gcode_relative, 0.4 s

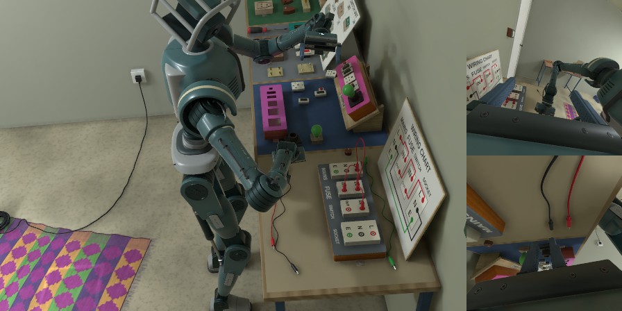R 310 -83 893, 11 60 -79, -99 1 -13, 21. L 431 60 1230, -15 -99 -7, -98 14 14, 110. Base. Camera 200 -1568 2320, -5 73 -68, 100 -2 -9

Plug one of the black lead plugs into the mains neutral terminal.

T1 G91 G1 X-6.2 Y7.6 Z-13.8 A5.9 B6.3 C-2.7 S20.9
